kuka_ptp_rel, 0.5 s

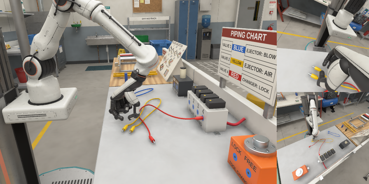R joints 22 29 101 -31 90 166, 470 -214 37, 11 -23 -97, -86 46 -20, 9, tips 24 45 154, 25 89 157, 9 62 105, -14 57 94, -30 55 85. Torso joints 533. Base. Camera 462 -1025 460, 7 94 -34, 100 -9 -3

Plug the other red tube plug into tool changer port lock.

PTP_REL {A1 0.90, A2 2.33, A3 0.99, A4 1.27, A5 -4.11, A6 0.44}
GRIP(9.3)
